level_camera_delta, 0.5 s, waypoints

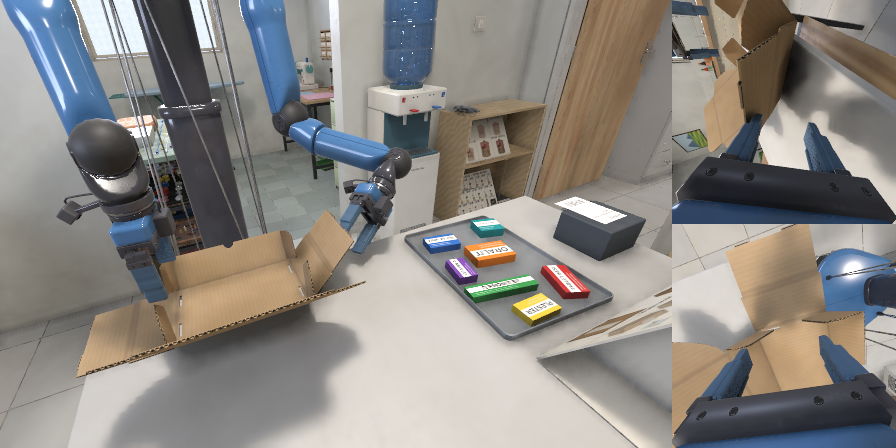R -319 335 431, 0 100 4, -29 -3 96, 94. L 12 382 583, -53 50 -69, 49 84 23, 59. Base. Camera 1234, -3 51 86, 100 5 0

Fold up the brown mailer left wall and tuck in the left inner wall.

R490524511500488501464 L500500500500500500500 B500500500
